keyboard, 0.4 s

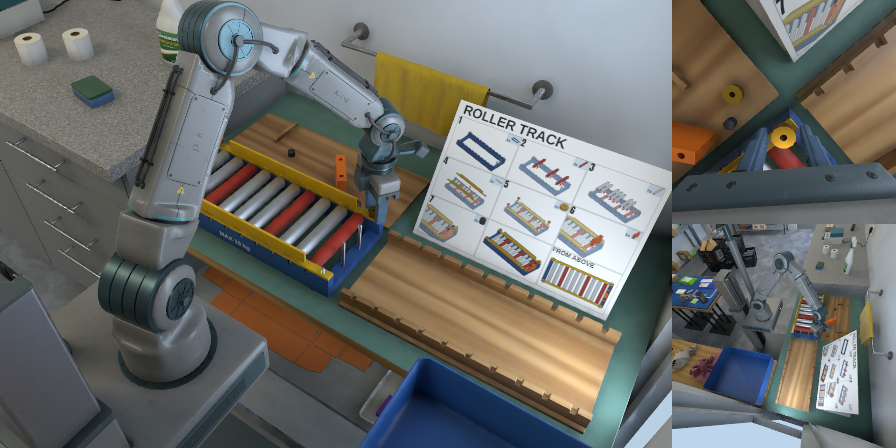R 94 833 886, 1 100 0, 36 0 -93, 40. Base. Camera 912, 1 70 71, 100 -1 0

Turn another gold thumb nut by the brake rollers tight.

> w1 q50
